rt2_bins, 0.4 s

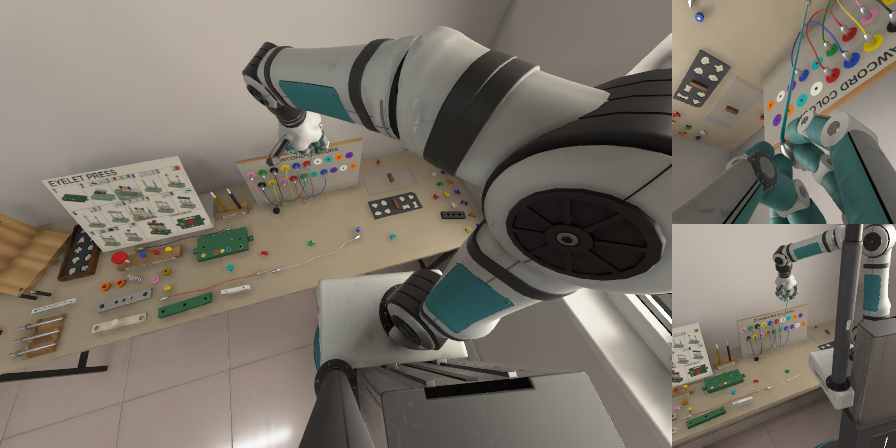R 482 211 405, 36 -17 -92, 93 -2 36, 24, tips 0 28 100, 16 -5 146, 10 12 146, -11 11 146, -15 -5 146. Base. Camera 6 183 837, 48 -4 -88, -8 -100 0

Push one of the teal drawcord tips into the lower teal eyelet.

0 114 119 100 149 123 183 241 128 128 128 128 128 128 128 128 128 128 128 128 128 128 128 128 128 128
